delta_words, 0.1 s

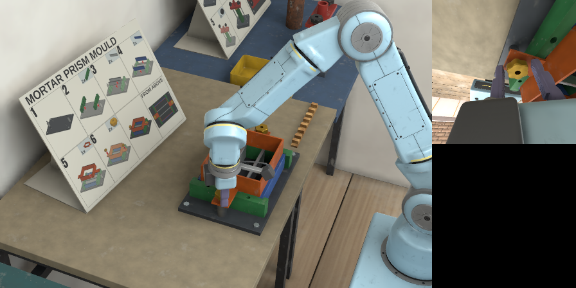R 35 1017 1073, 1 100 0, -15 0 99, 42. Camera 1893, 1 63 78, 100 -2 0

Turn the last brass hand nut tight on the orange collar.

R right 9 away 4 ccw 27
